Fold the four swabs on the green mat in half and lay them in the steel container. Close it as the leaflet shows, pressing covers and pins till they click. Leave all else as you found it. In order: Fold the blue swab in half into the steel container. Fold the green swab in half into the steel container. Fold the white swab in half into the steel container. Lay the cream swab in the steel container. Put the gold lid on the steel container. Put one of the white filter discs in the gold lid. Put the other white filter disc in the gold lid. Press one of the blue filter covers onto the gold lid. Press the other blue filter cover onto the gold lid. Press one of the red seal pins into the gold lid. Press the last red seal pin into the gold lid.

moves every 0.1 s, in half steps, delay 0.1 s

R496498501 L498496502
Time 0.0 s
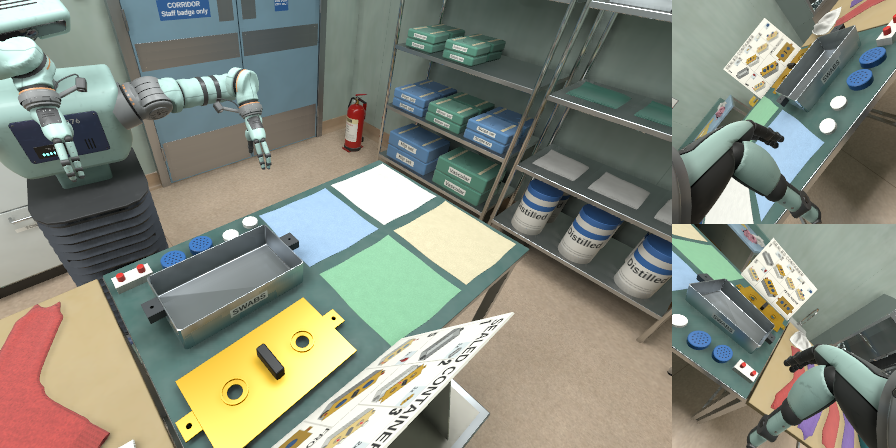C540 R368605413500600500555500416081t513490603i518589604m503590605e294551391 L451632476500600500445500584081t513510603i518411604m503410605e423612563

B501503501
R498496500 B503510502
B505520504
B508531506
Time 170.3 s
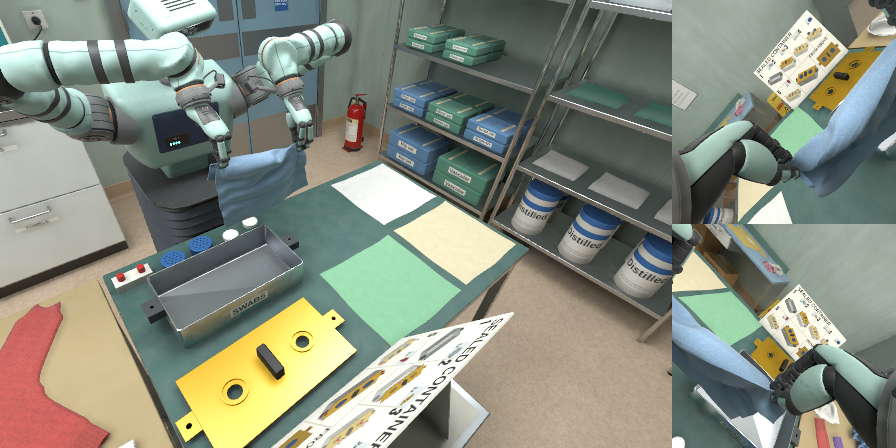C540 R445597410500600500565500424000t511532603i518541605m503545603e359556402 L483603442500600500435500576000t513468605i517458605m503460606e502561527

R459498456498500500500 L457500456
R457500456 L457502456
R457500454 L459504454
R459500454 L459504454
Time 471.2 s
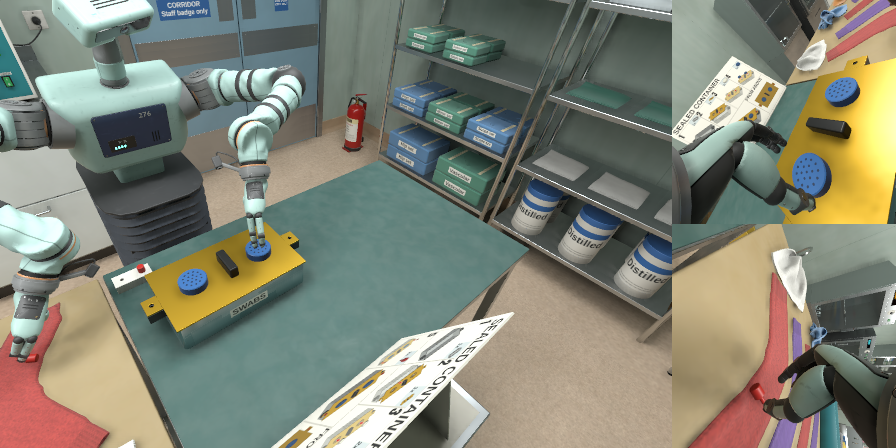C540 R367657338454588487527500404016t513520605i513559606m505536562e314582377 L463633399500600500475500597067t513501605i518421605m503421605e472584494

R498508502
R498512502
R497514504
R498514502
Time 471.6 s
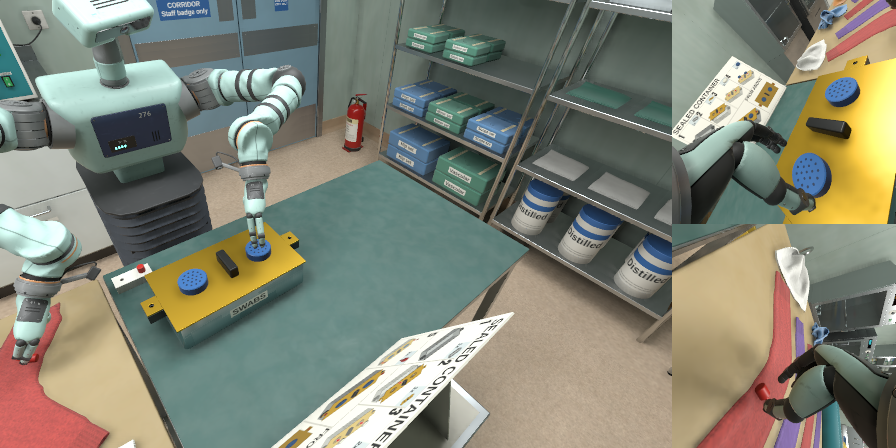C540 R367660338454588487527500404016t513520605i513559606m505536562e315583377 L463633399500600500475500597067t513501605i518421605m503421605e472584494

R498514502
R498512502
R498510502
R499506504
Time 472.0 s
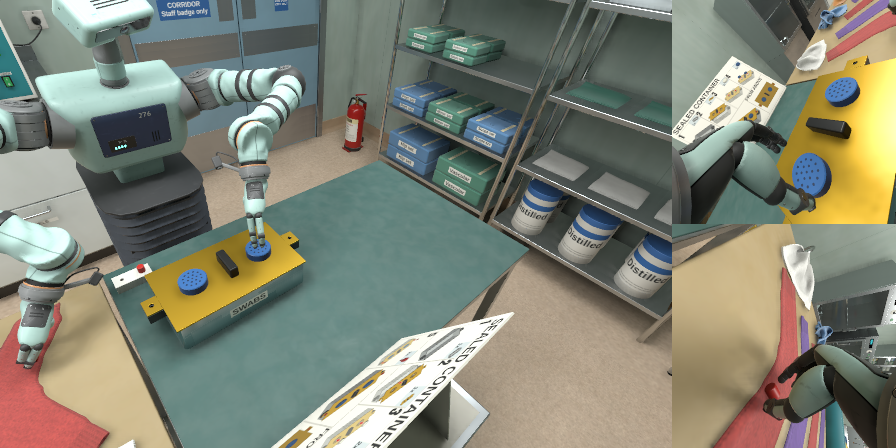C540 R366663338454588487527500404016t513520605i513559606m505536562e316585376 L463633399500600500475500597067t513501605i518421605m503421605e472584494

R499500504
hold
hold
Rt500506500i500494500
hold
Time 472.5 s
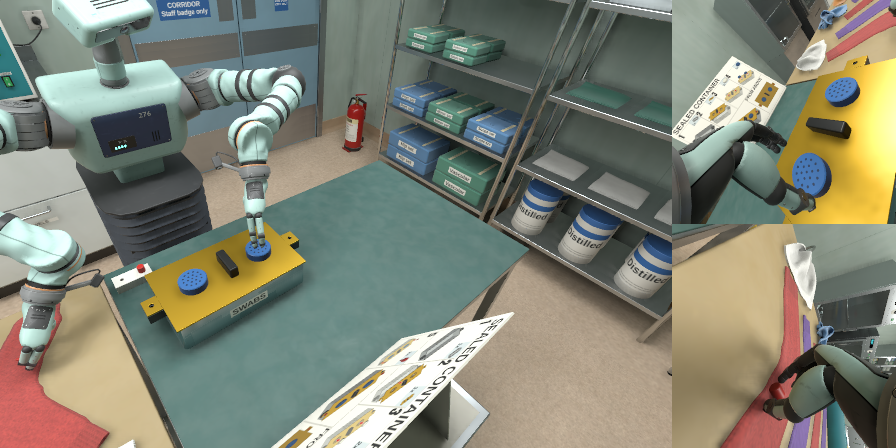C540 R366665338454588487527500404016t513520605i513559606m505536562e316586376 L463633399500600500475500597067t513501605i518421605m503421605e472584494

Rt500506500i500494500
Rt500505500i500494500
Rt500505500i500494500
Rt500505500i501493500
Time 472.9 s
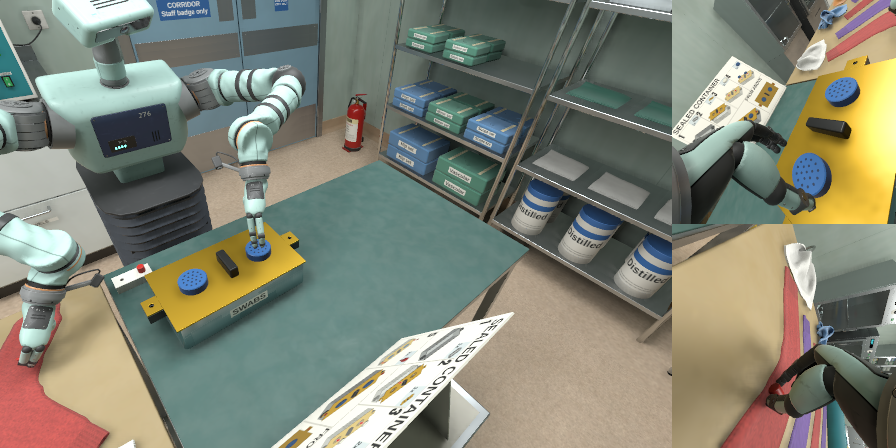C540 R366665338454588487527500404006t513526605i513552606m505536562e316586376 L463633399500600500475500597067t513501605i518421605m503421605e472584494

Rt500505499i501494499
Rt501510497i502489496m500500498
Rt501513497i502487496m500500497
hold
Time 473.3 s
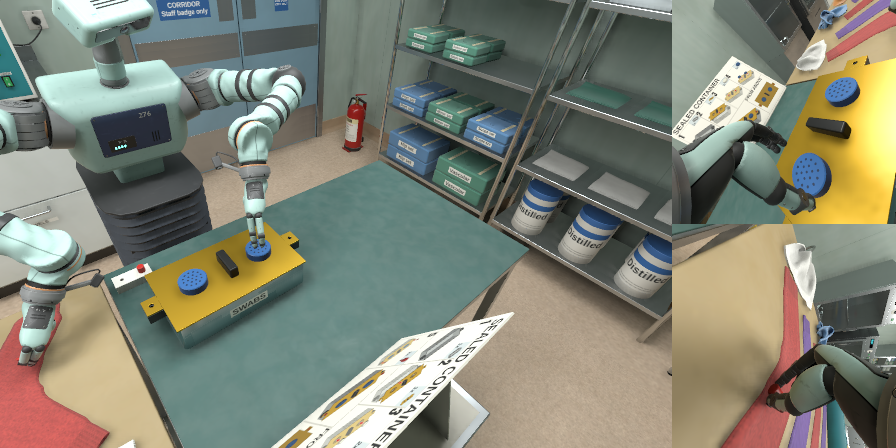C540 R366665338454588487527500404004t513527605i513550606m505536561e316586376 L463633399500600500475500597067t513501605i518421605m503421605e472584494

Rm500500497
Rt501512496m500500497
hold
hold
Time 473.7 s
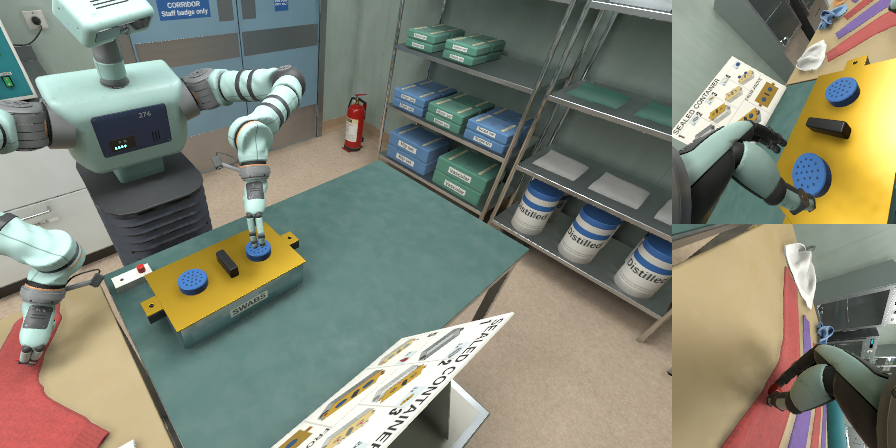C540 R366665338454588487527500404003t512528605i513550607m505537558e316586376 L463633399500600500475500597067t513501605i518421605m503421605e472584494

Ri502487496m500500497
hold
R500494502
R500488502m500500498
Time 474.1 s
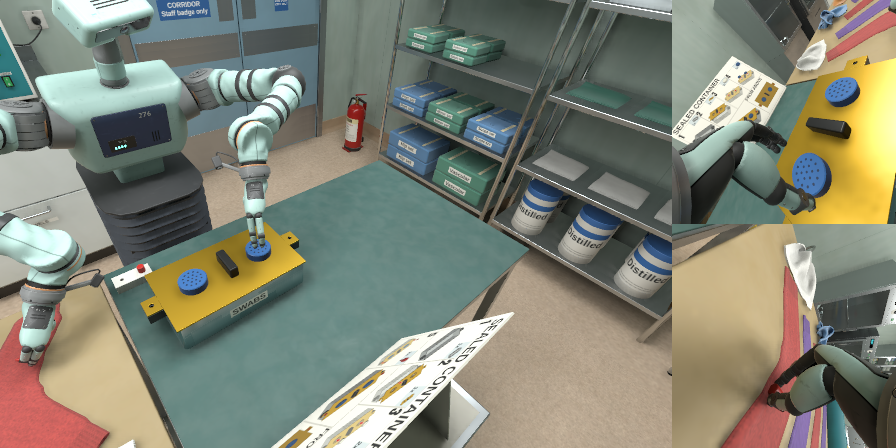C540 R366665338454588487527500404003t512528605i514550607m505537555e316586376 L463633399500600500475500597067t513501605i518421605m503421605e472584494

R498484502
R498484502
R500482502m500501499
R500482502
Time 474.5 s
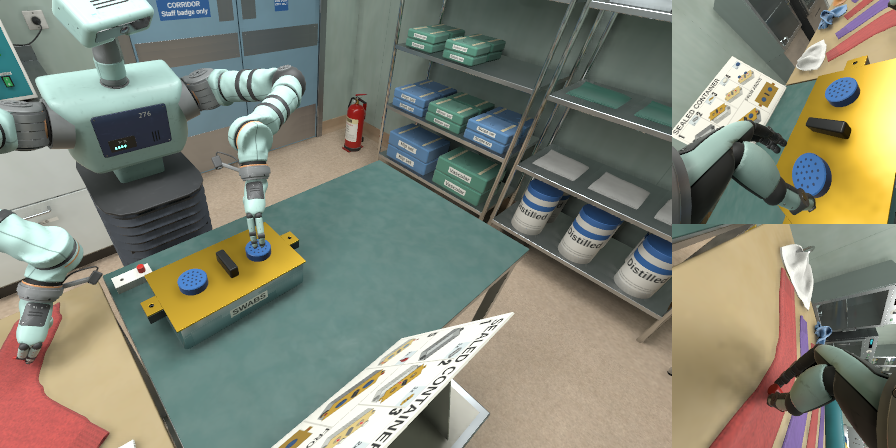C540 R366662338454588487527500404003t512528605i514550607m505537553e315585376 L463633399500600500475500597067t513501605i518421605m503421605e472584494

R500482502
R500484502
R499488504
R499490504500502500500
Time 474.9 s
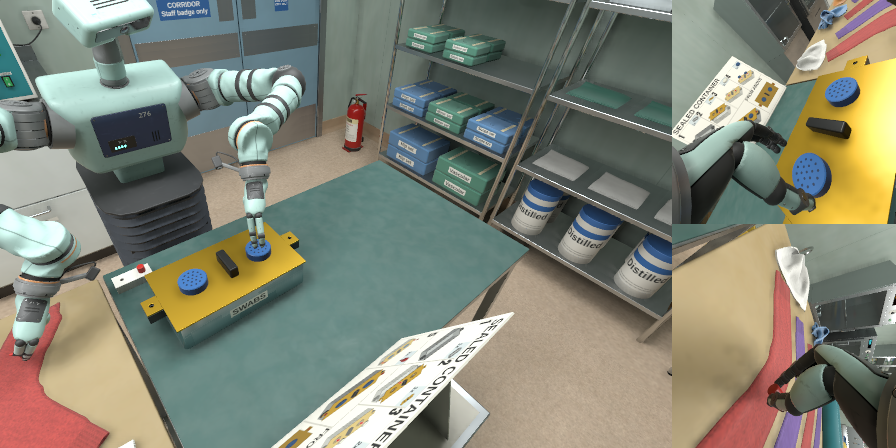C540 R366659338454588487527500404004t512528605i514550607m505538553e315583377 L463633399500600500475500597067t513501605i518421605m503421605e472584494

hold
R500496502
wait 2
R502492502503498496500
R504488503506498491500
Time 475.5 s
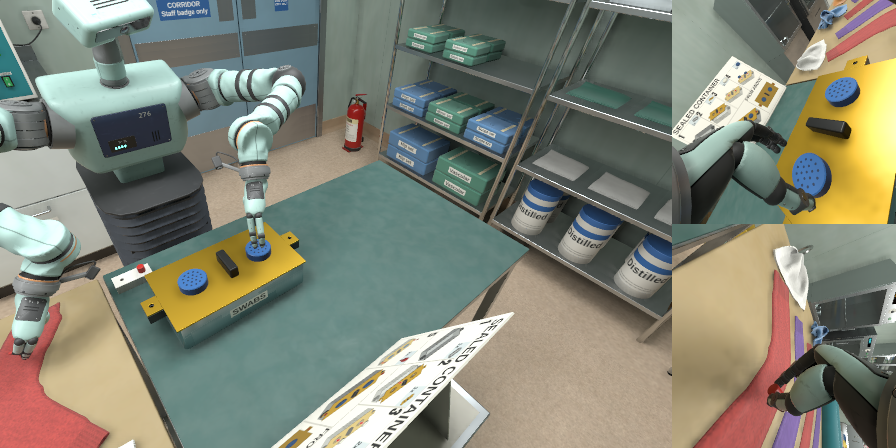C540 R366658338454588487526500404004t512528605i514550607m505538553e315583377 L463633399500600500475500597067t513501605i518421605m503421605e472584494

R503482505506498487500
R507478505509498481500
R510474504512498476500
R511470504515496474500
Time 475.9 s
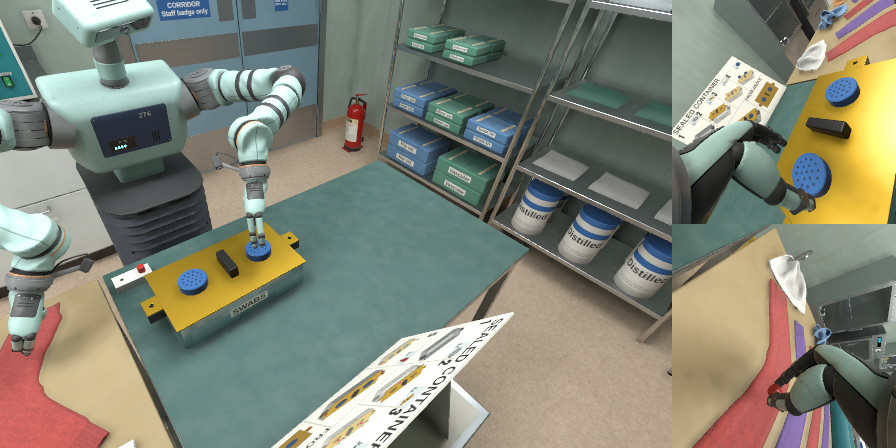C540 R368656339463593492528503404004t512528605i514550607m505538553e309582377 L463633399500600500475500597067t513501605i518421605m503421605e472584494

R511470506517496473500
R513470506517496471500
R513468504515496470500
R511470506515496472500
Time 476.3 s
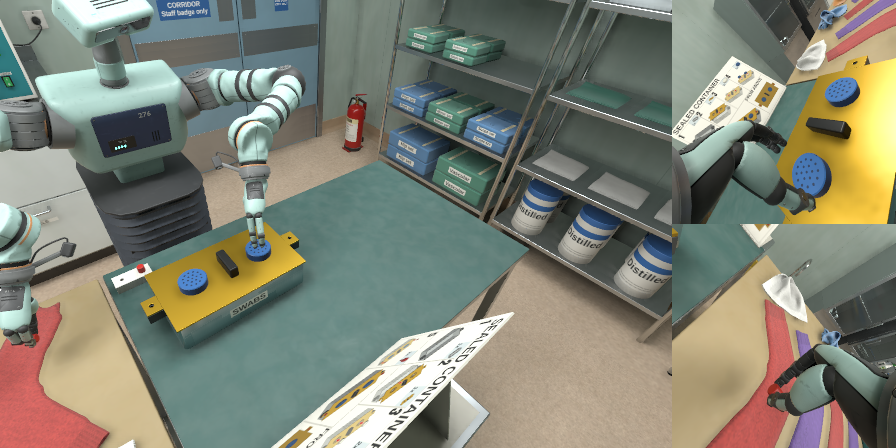C540 R372650340484599503532508406004t512528605i514550607m505538553e301582379 L463633399500600500475500597067t513501605i518421605m503421605e472584494

R513470506517496473500
R515472507517496471500
R521476510515496470500
R529480511515498470500
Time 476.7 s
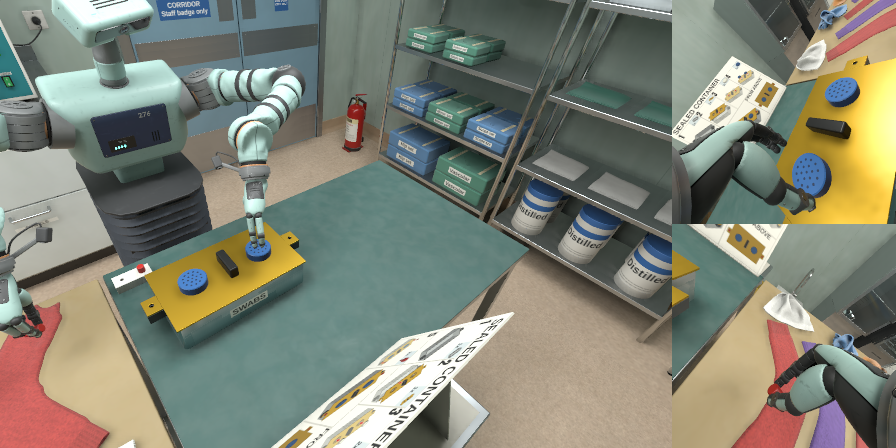C540 R375644341505599515537512408004t512528605i514550607m505538553e294583380 L463633399500600500475500597067t513501605i518421605m503421605e472584494

R536484514515498470500
R540490517515496472500
R543492520517494473500
R545492520517496471500
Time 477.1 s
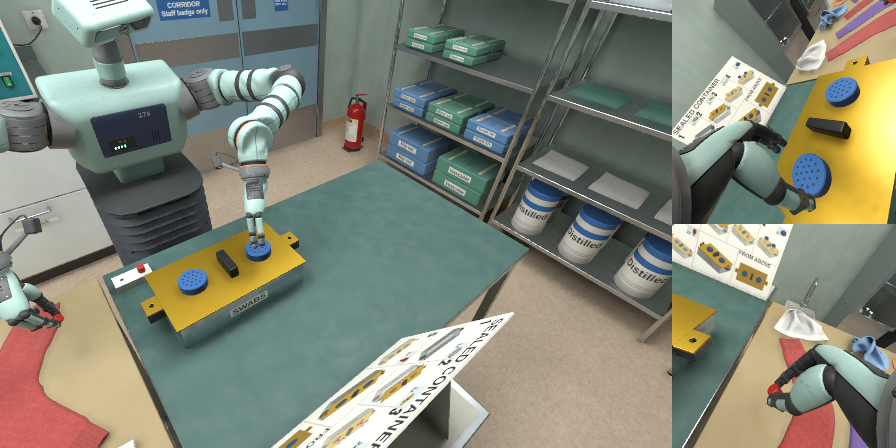C540 R384641344526593527542514411004t512528605i514550607m505538553e293586380 L463633399500600500475500597067t513501605i518421605m503421605e472584494

R546492518515496470500
R545494520515496470500
R545494520515496470500
R545494520515496472500
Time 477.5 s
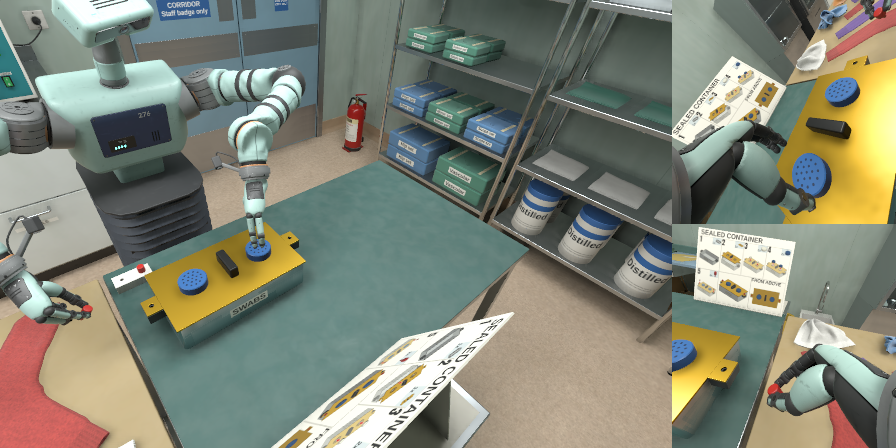C540 R395640348544581539549515414004t512528605i514550607m505538553e295590378 L463633398500600500475500597067t513501605i518421605m503421605e472584494

R547494520517496473500
R548494518517496471500
R547494520515498470500
R543494520515498472500
